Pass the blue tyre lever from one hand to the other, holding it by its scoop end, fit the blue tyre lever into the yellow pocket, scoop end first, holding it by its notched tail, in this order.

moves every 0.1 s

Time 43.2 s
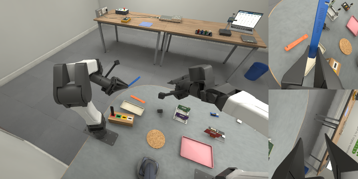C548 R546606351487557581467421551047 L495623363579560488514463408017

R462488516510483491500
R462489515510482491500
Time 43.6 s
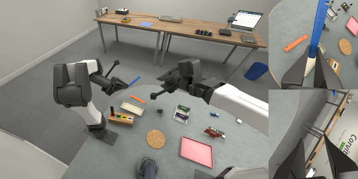C548 R533603356475550583448421532043 L495623363580559488514463408017

R463490515509483492500
R464494515508486493500
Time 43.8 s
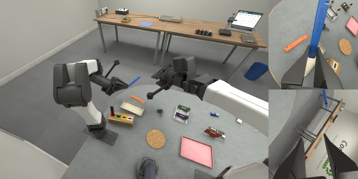C548 R526601359469547582441422522043 L495623363580559488514463408017

R467500515506489495500
R476505513503493497500
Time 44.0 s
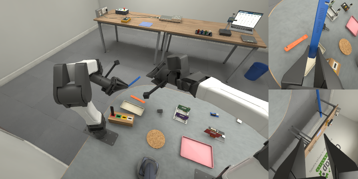C548 R520601362465546582437424516043 L495623363580559488514463408017

R484506510
R491504506
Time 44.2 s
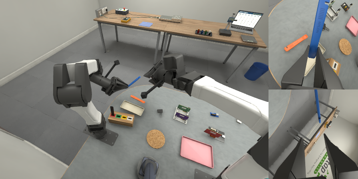C548 R518603363464546582437424515043 L495623363580559488514463408017

hold
hold
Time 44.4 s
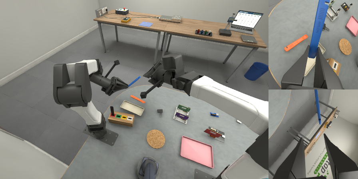C548 R518603363464546581437424515043 L495623363580559489514463408017

R499499501
R498499501501500500496
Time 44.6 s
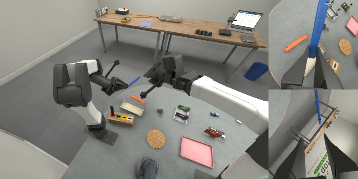C548 R518603364464546581437424515041 L495623363580559488514463408017

R494499502501501501500
R490499503500503501492
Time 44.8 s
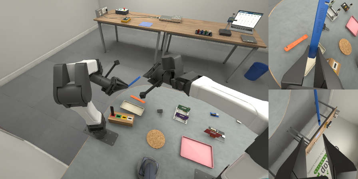C548 R517603364465546582437424515031 L495623363580559488514463408017

R483501506499506502500
R478505509498507502500
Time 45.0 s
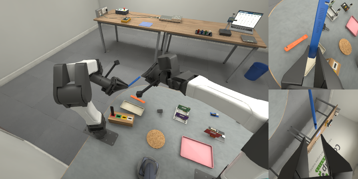C548 R513603365467545583439423518031 L495623363580559488514463408017

R480510511498506502500
R484513511499503501497
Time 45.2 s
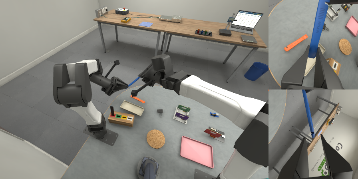C548 R510605367470546583440423521028 L495623363580559488514463408017

R488512509
R492508508
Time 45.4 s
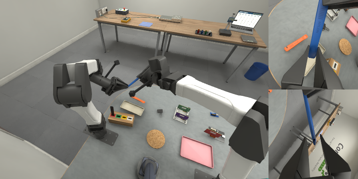C548 R508608368470547583440423521028 L495623363580559488514463408017

R496503506
hold
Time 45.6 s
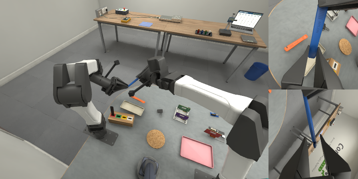C548 R507608369470547583440423521028 L495623363580559488514463408017

hold
R499499502500501501472
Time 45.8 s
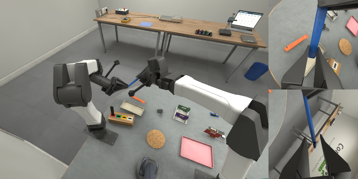C548 R507608369470547583440423521025 L495623363580559488514463408017

hold
hold
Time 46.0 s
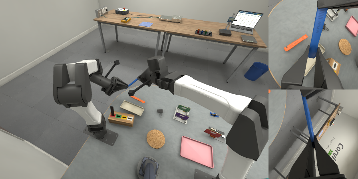C548 R507608369469547583440423521005 L495623363580559488514463408017

R500500501500501500500
hold
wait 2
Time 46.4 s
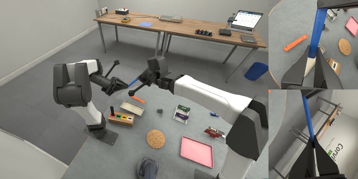C548 R507608369469546583440423521005 L495623363580559488514463408017

L500499500500500499523
hold
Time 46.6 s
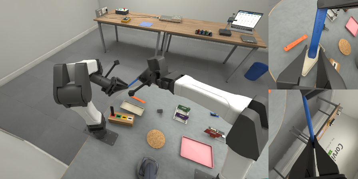C548 R507608369469547583440423521004 L495623363580559488514463408037

hold
hold
